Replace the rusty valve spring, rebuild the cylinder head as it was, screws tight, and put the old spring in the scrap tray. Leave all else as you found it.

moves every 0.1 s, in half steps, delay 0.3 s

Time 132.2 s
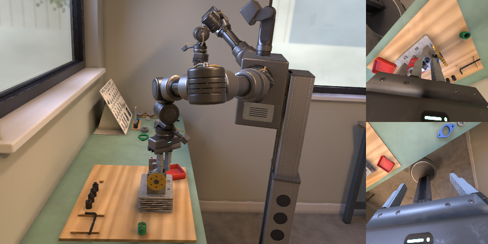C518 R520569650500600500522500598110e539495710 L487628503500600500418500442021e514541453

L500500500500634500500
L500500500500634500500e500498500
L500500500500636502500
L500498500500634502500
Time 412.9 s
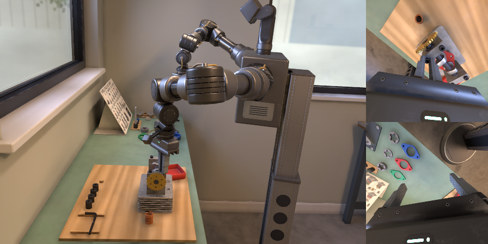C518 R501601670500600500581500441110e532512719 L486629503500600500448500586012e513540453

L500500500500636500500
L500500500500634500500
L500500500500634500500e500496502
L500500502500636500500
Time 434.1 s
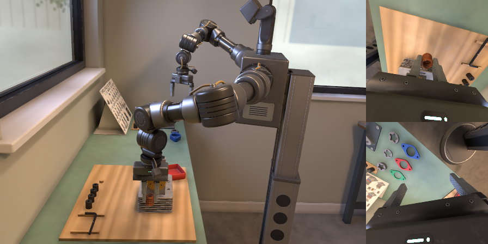C518 R501601670500600500581500441110e532512719 L477642482500600501400500495027e522551448

L510430559e473442520
L520436591e456438531
L524460620e435440548
L527486636
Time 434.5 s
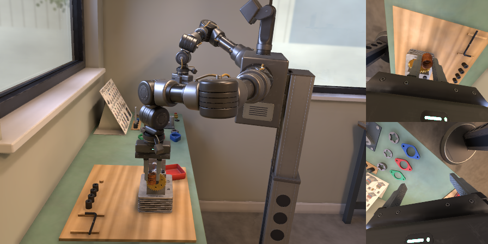C518 R501601670500600500581500441110e532512719 L478626487500600500400500495027e522545448

L527504642
L527508642
L529510644e398468616
L529516642e401476630
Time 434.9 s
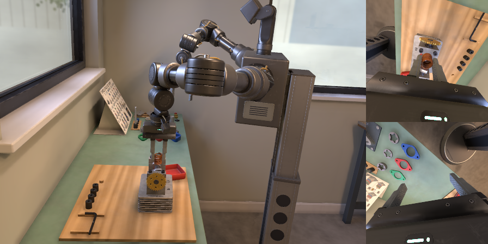C518 R501601670500600500581500441110e532512719 L482618507500600499400499495027e510534457

L529536636e407498638
L526560628
L523584614
L519598603
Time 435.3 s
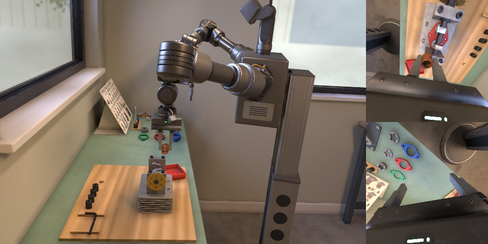C518 R501601670500600500581500441110e532512719 L487619534500600499400500495027e491528479

L520604593
L520600587
L516588569e480576585
L509568545
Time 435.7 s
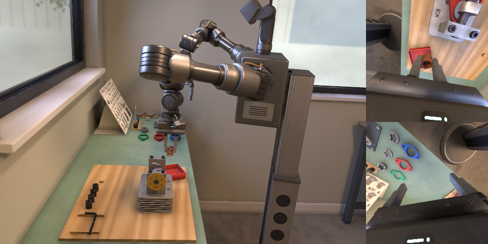C518 R501601670500600500581500441110e532512719 L491633556500600499400500495027e475536505

L505540520
L504516506
hold
hold
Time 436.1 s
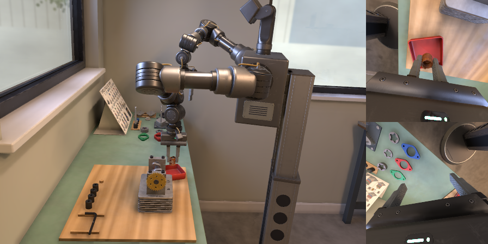C518 R501601670500600500581500441110e532512719 L494650570500600499400500495027e471551522

hold
L500502500
L500510500
L500522498
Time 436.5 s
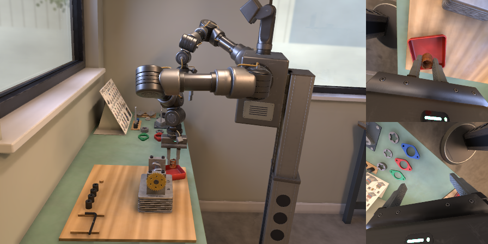C518 R501601670500600500581500441110e532512719 L495652570500600500400500495027e471553523

L500530500
L500534500
L500530502
L500526500
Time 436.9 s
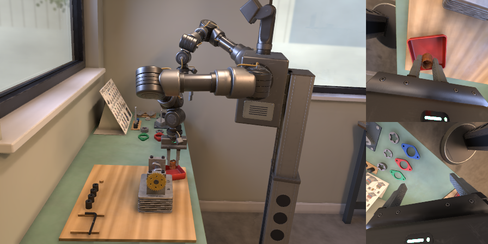C518 R501601670500600500581500441110e532512719 L494654570500600500400500495027e471555523

L500516500
L502510498
hold
hold
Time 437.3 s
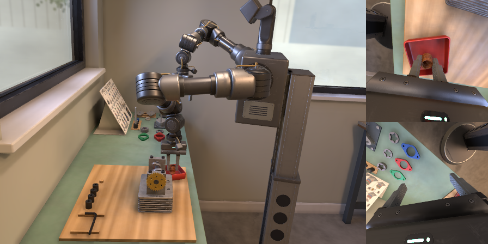C518 R501601670500600500581500441110e532512719 L494660570500600500400500495027e471560523

L500502500500500500515
hold
hold
hold
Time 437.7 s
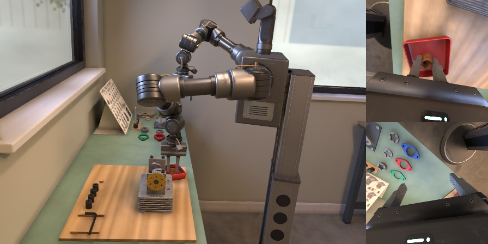C518 R501601670500600500581500441110e532512719 L494661570500600500400500495027e471561523

L500494500
L500486500
L500474500
L500464498
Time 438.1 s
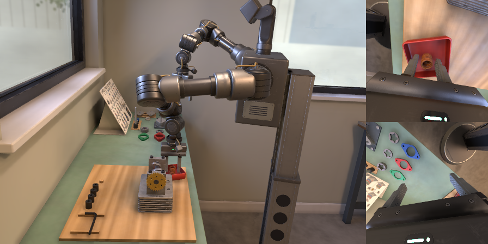C518 R501601670500600500581500441110e532512719 L494662570500600500400500495042e471561523

L502448500500500500507e496452500
L504430500e498436502
L512410501500500500527e500418502
L524394502
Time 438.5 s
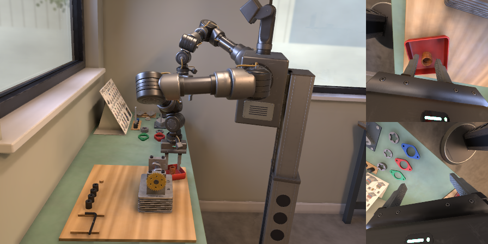C518 R501601670500600500581500441110e532512719 L494658570500600500400500495042e471558523

L538388502500500500533
L548388503
L546410501498500500527
L532442500
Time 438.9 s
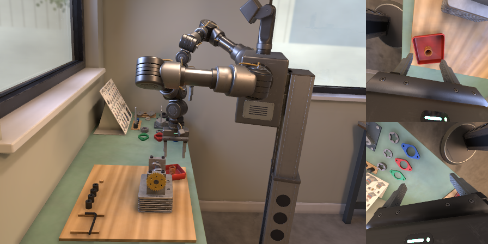C518 R501601670500600500581500441110e532512719 L496641570500600500400500495069e471543523

L518468501
L514478503500502498500e515448515
L518480505500504496500e543380551
L512480501500500498500e564350566
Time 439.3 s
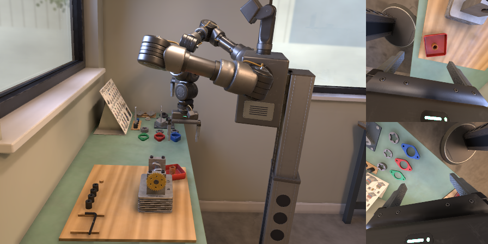C518 R501601670500600500581500441110e532512719 L504624571499600500400499495110e473527526

L504484500e551396545
L500492500
hold
L494502496500500500500
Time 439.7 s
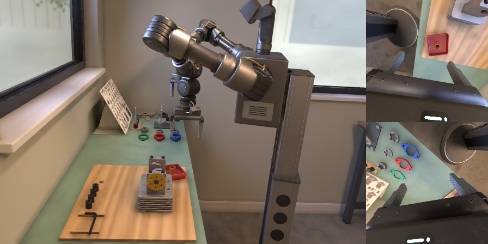C518 R500601669500600500581500441110e532512719 L507620571500600500400500496110e480509534

hold
hold
hold
hold
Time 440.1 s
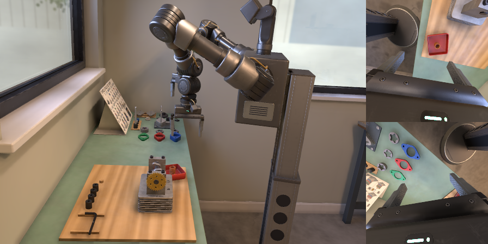C518 R501601670500600500581500441110e532512719 L507619571500600500400500495110e483504536

hold
L500502498e507490510
hold
hold
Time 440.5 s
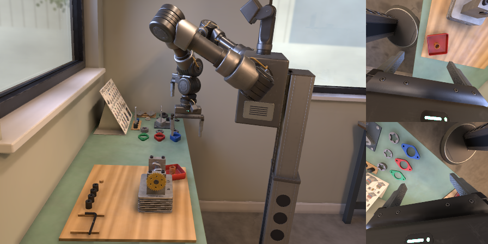C518 R501601670500600500581500441110e532512719 L507619571500600500400500496110e483504536

L502498502
hold
hold
hold
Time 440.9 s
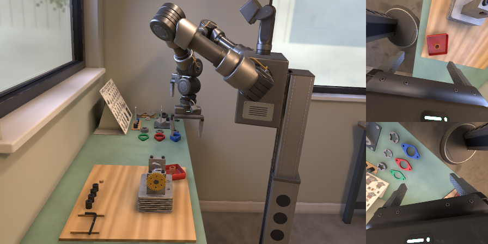C518 R501601670500600500581500441110e532512719 L507619571500600500400500496110e484503538

L500500500
hold
hold
hold
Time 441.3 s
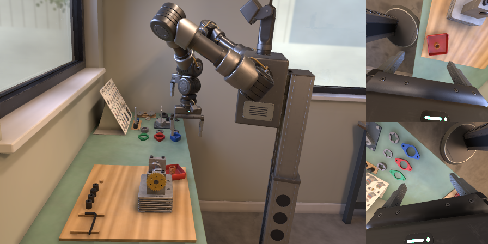C518 R501601670500600500581500441110e532512719 L507619571500600500400500496110e484503538

hold
hold
hold
hold
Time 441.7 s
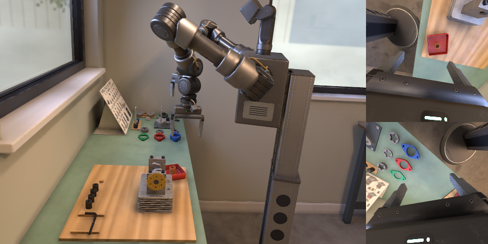C518 R501601670500600500581500441110e532512719 L507619571500600500400500496110e484503538

hold
hold
hold
hold
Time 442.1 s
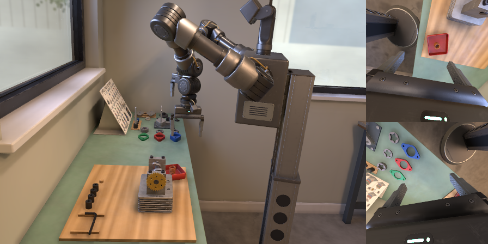C518 R501601670500600500581500441110e532512719 L507619571500600500400500496110e484503538

done
